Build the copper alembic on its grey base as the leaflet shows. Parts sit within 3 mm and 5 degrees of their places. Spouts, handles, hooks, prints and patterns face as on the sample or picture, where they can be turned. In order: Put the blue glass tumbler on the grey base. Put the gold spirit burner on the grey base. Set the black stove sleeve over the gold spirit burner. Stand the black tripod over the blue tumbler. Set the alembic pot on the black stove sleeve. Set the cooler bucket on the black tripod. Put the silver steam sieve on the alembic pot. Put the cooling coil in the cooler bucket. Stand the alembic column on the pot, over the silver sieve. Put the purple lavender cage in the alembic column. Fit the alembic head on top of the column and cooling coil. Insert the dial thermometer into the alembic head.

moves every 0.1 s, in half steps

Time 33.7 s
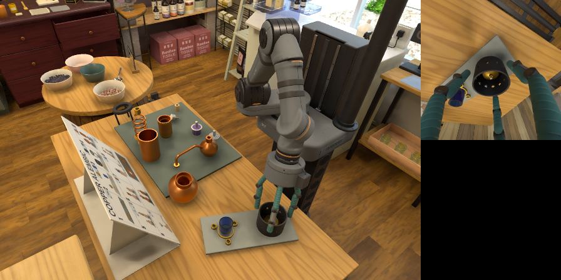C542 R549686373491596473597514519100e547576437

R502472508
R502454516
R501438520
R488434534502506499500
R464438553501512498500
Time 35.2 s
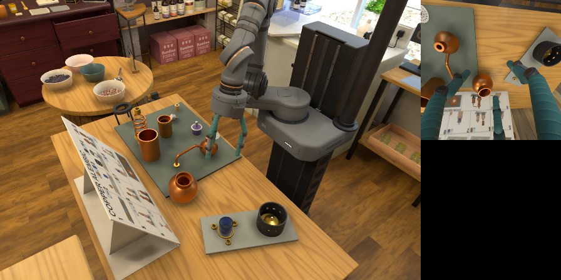C542 R508659419487597481597509480100e540567484

R416490576502524499500
R416488574502522501500
R416488576502522501500e488498516
R416488576502524501500e483500513
R417488578502524501500e480502509
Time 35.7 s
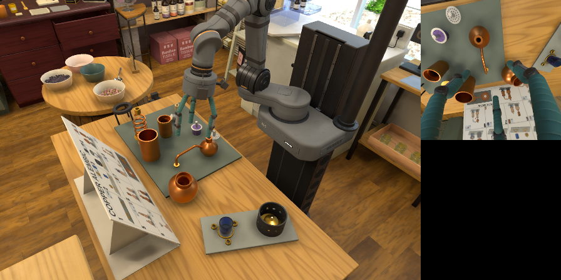C542 R486655440484598485591508459100e539567489

R414488574502524501500
R414488574502522501500
R416490576501522502500
R416488576501524502500
R416488576501524502500
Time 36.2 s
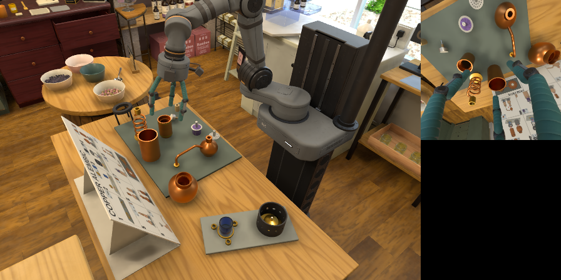C542 R463652460482598489580508441100e530569491

R416488576503522503500
R416488576503522503500
R414490574501524504500
R414494574501524504500
R416498574501522504500
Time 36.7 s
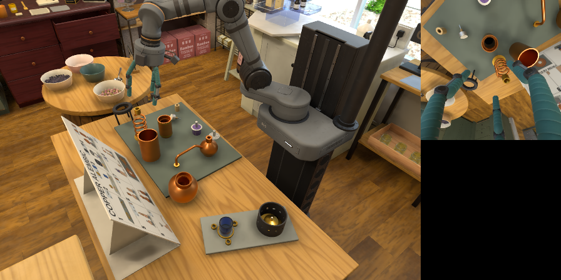C542 R441649481479598494566509425100e514574493

R416504574501522504500
R417518571501522504500
R418536567501520504500
R428554556501516504500
R443570542499512504500
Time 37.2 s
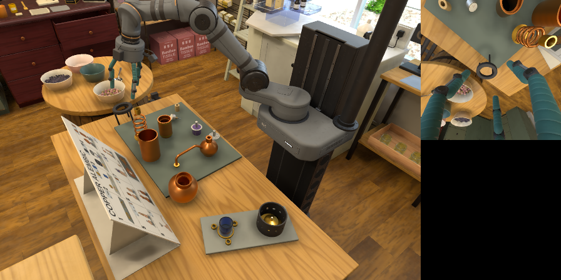C542 R420657500478597498550510414100e495587498

R461568525499508504500e472538518
R478554512
R492534502
hold
R499502498
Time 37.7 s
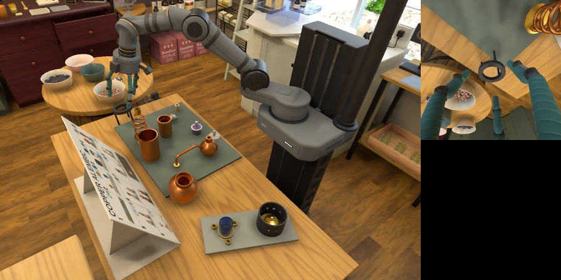C542 R414669504476597498547510412100e490593501

hold
hold
hold
R497510497
R493524496
R488540495
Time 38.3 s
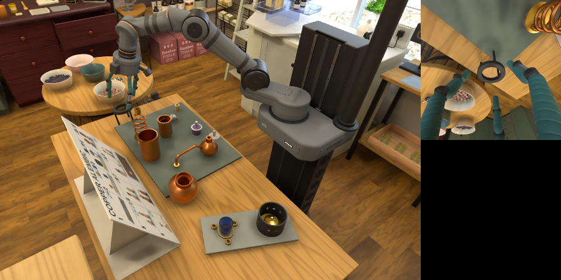C542 R413671503476597498547510412100e490593501

R486548495
R487548497
R490540501
R492530500
R494522502
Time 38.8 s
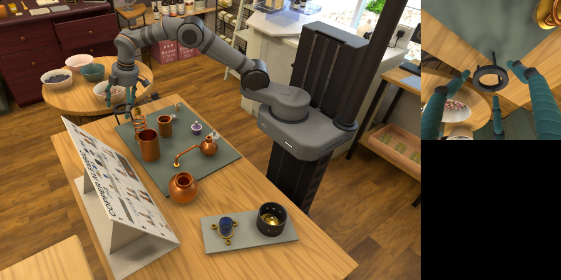C542 R410683503476597498547510412100e486599500

R498512501
R500504500
hold
hold
hold
R500500500502500499460
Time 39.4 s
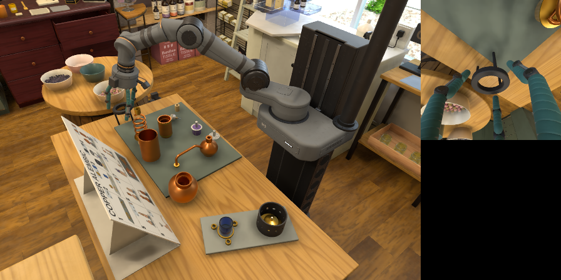C542 R410684503476597499547510412100e485599500

R500500500502500499460
R500500500500500500460
R500500500500500500460
R500500500500500500460
R500500500500500500460
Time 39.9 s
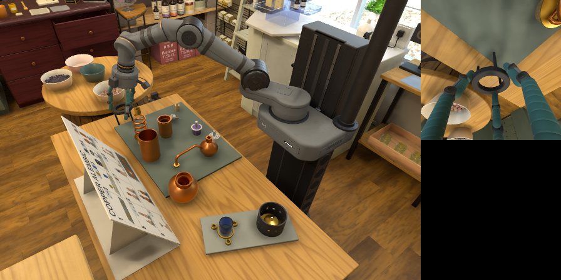C542 R410684503476597499547511412081e485599500

R500500500500500500490
R500500500500500500490
R500496500500500500490
R500480500
R499458498
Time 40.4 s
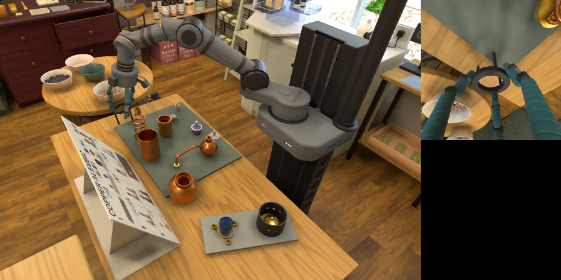C542 R410682503476597499547511412081e485599500

R501428498
R505402495
R508390490500498500500
R512388484500496500500
R518392475500494500500
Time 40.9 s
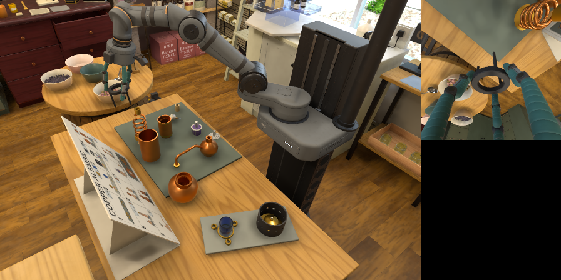C542 R412656500476597498549510413081e488593497

R526394466500492500500
R535402454500488500500
R546416440500484500500
R557438427499482498500
R565458417499480498500
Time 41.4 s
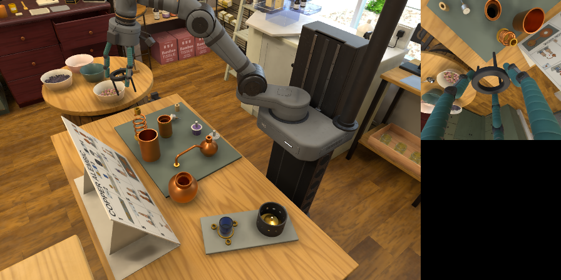C542 R423634485476597495560510421081e494584489

R570480413500478500500e570452482
R574498412500476500500
R575510414498476499500
R572516411498478499500
R569518410498478501500
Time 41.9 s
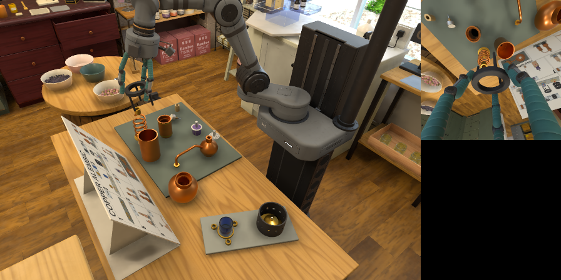C542 R442636461477597490575511435081e514573484

R570518411498476501500
R573516415498476501500
R570516413498478501500
R570518411498478501500
R570518413500478500500
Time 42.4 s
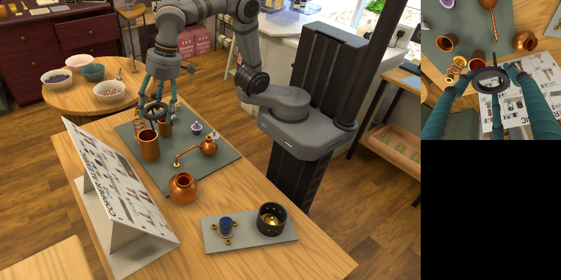C542 R461641437478596484587512452081e526569480

R571518415500478500500
R570516413499478502500
R568516414497478503500
R568516414499478502500
R570518413499478502500
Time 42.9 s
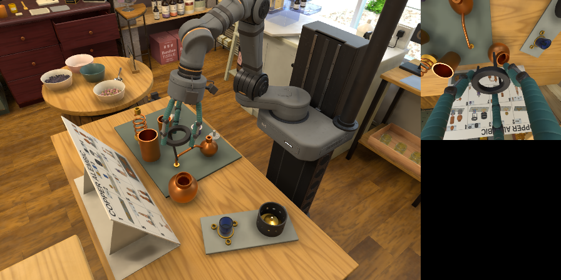C542 R479646413479596479595515471081e532568474

R570518411499476502500
R568518414497476503500
R569518416497478503500
R571520415497478503500
R568522414499478504500
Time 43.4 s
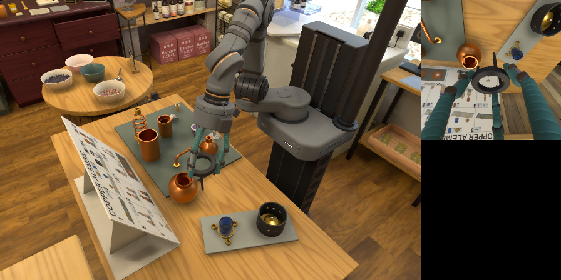C542 R498652389481594473598518491081e534568463

R567528416499480504500
R565536417497480505500e503514441
R561548424497480505500
R551560435497482503500
R534570456497488503500
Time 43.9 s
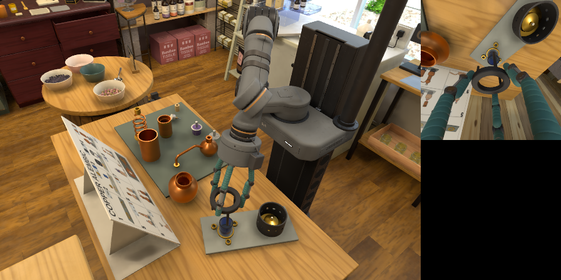C542 R514665368482593469597522508081e536572446

R516572481
R504558499
R497542503
R497522503
hold
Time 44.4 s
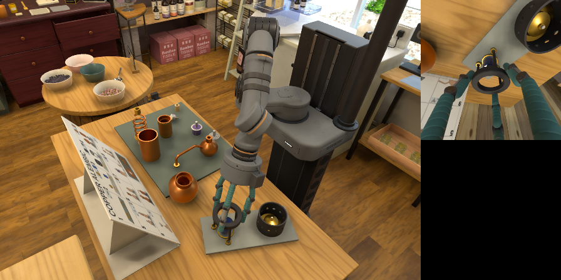C542 R515678367481593468597522509081e535576439

hold
hold
hold
hold
hold
R500504500
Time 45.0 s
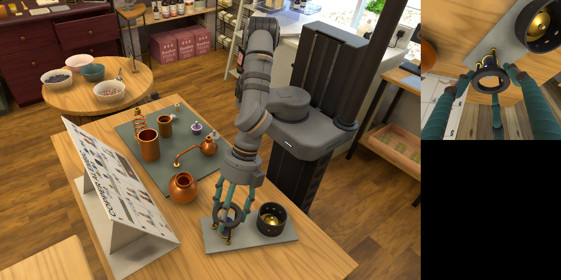C542 R515678367481593468597522509081e535576439

R499508498501500502500
R499510498
R500508500
R501510502
R501510502
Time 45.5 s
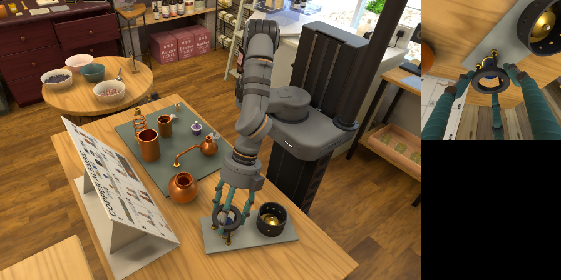C542 R514681366481593468597523509081e535577437

R501506502
hold
hold
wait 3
R500500500500500500534
hold
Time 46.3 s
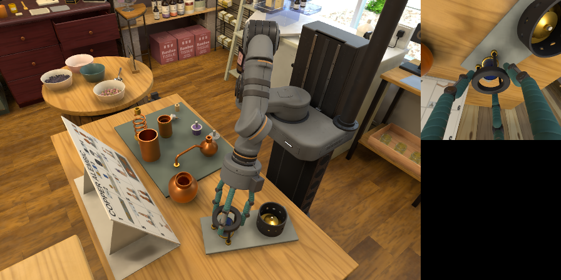C542 R514682367481593468597523509083e535577437

hold
hold
hold
hold
hold
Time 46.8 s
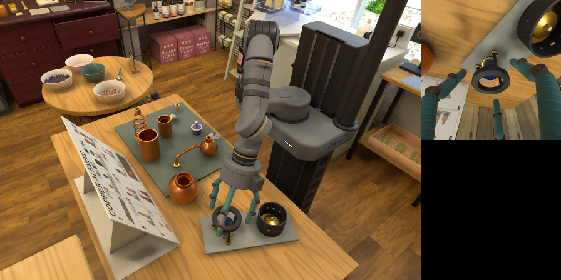C542 R514682367481593468597523509115e535577437

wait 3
R501496502
R504484507
R507468513
R511452518
R510442524502502499500
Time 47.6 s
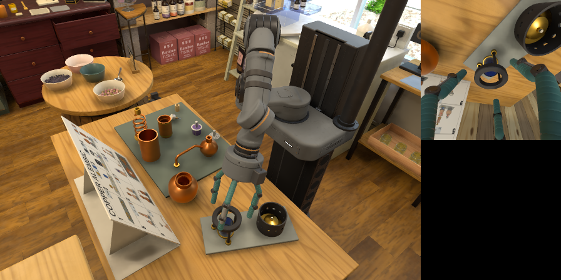C542 R516675369480593468597523509115e536574442

R496444538504512499500
R476452552506522498500
R460468560508530498500
R452482562508536500500
R450490561508538500500
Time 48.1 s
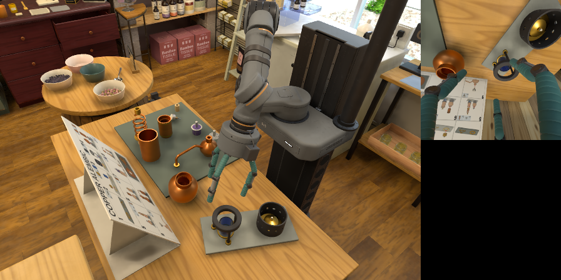C542 R509664383476594477597522489115e536570453

R447494559509538502500
R447496559507536504500
R447500559505536505500
R446504555505534505500
R451510548505530505500
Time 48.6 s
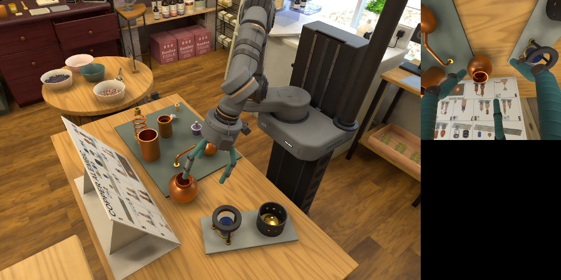C542 R495663399468594491587526459115e534570456

R462516535503522503500
R475518521503514503500
R486512510
hold
hold
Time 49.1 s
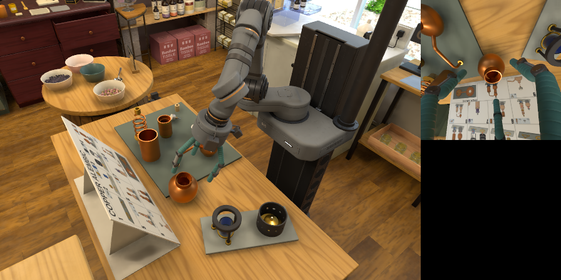C542 R489667404465594497581529450115e532570455

hold
hold
R496514499498500501500
R489530499
R483544498
R481552497
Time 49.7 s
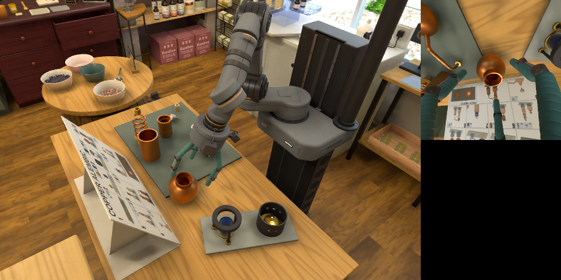C542 R487672404465594497581528449115e531572453

R481556497
R479554499
R481550499
R484546500
R487536499e486520487
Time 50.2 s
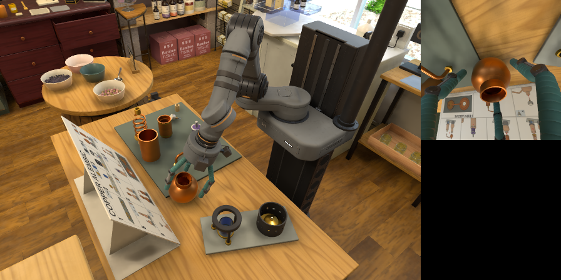C542 R482687403465594497581528449115e525577445

R492524500e490518494
R496512499
hold
R500500500
hold
hold
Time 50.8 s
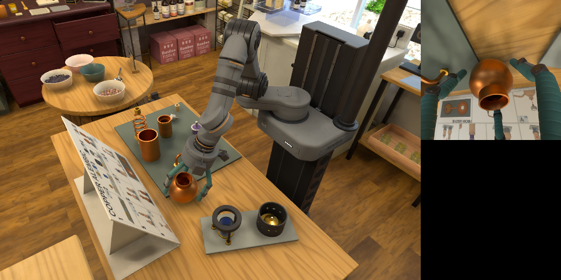C542 R481690403465594496582528449115e524580444

R500500500500500500460
R500500500500500500460
R500500500500500500460
R500500500500500500460
R500500500500500500460
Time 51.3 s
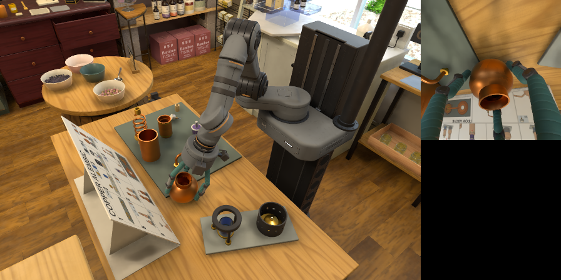C542 R481690403465594496582528449097e524579444

R500500500500500500490
R500500500500500500490
R500500500500500500490
R500490500
R502472499
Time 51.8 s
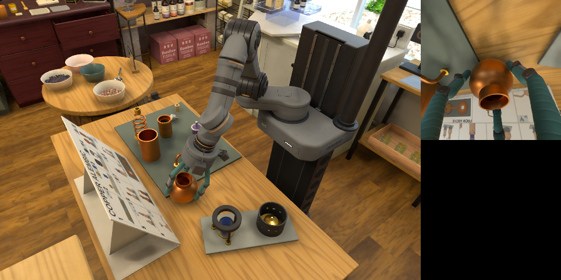C542 R481689403465594496582528449097e524579444

R509446496499498498500
R526420489499494498500
R548414479499488496500
R570422467498482494500
R585438461498478492500
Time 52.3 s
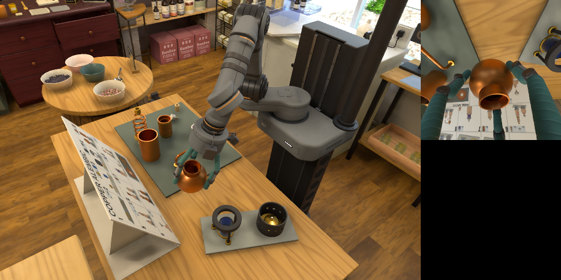C542 R490671399469595492586525456096e531572452

R595454459498474492500
R600468455497472490500
R606476454496472491500
R608484453496470491500
R606488456494470493500
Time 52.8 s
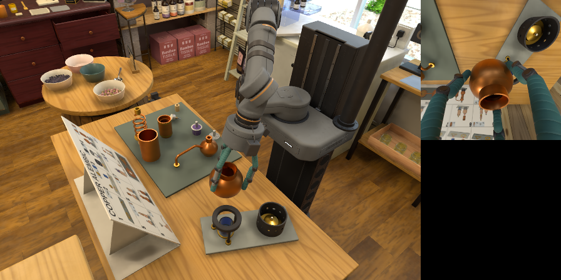C542 R517663387479596483596518479096e538569454

R604494454494472493500
R606500454494472493500
R600512455492472494500
R591528462492474494500
R568538474495480495500
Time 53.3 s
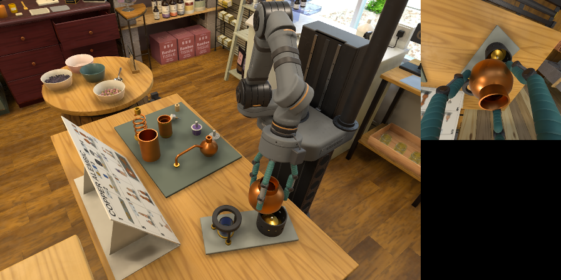C542 R544665375489596473599512504097e544570448

R537538484495490497500
R513528495498496499500
R502512499
hold
hold
hold
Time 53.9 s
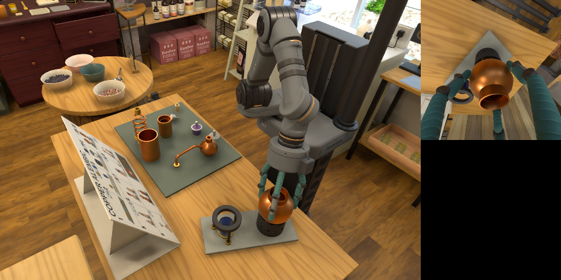C542 R549671373492595471599511509096e546571444

hold
hold
R499504502
R499508502498500501500
R499510502
R501510502
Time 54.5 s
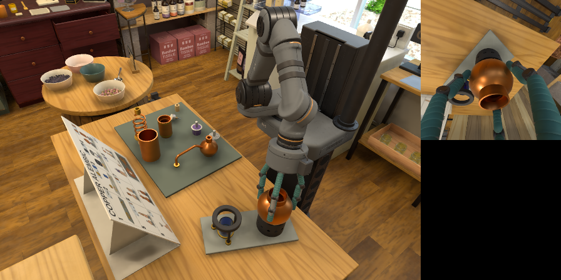C542 R549673373491595470599512509096e546571444

R501510502
R500510500
R500508500
hold
hold
hold
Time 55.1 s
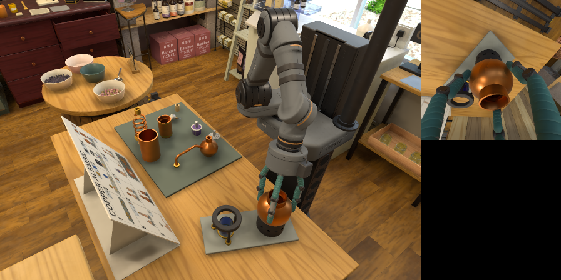C542 R549675373491595470599512509097e546571442

hold
R500502500498500501514
hold
hold
hold
R500500500
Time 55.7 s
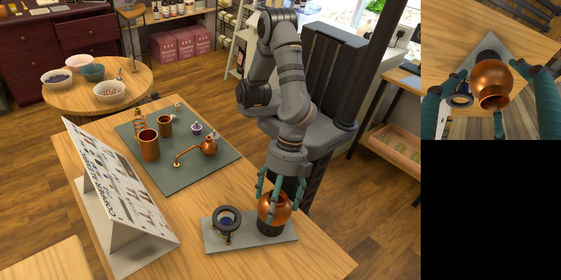C542 R549675373491595470599512509111e546572443

hold
R501490504
R502474508
R504456514
R505440519
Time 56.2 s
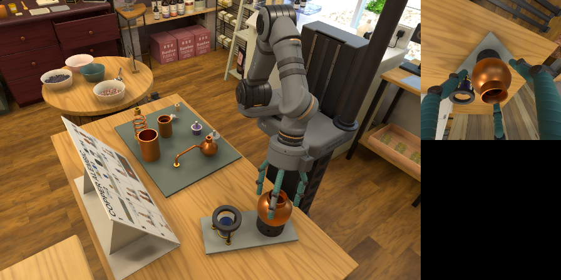C542 R549670375491595469599512509111e546570447

R508432521
R508432521
R491440529502504499500
R464452543504512499500
R438466555504518499500
